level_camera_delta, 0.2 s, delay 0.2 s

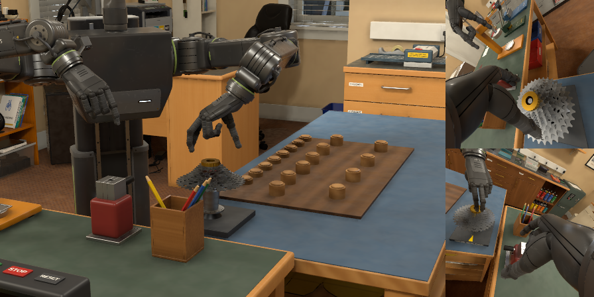R -246 310 1413, 21 96 21, 70 0 -72, 48, tips 12 -2 105, 12 80 105, 5 37 62, -8 34 55, -18 32 50. L -20 382 1451, 0 100 -1, 99 0 13, 81, tips 13 12 103, 20 -89 104, 5 -89 106, -8 -34 55, -18 -33 50. Base. Camera 557, 0 26 97, 100 1 0

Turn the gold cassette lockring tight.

R501500500t500500500i500499500m500500500r500500500l500500499 L532476522500462500500t500498500i500500500m500500500r500500500l500500500 B500500500
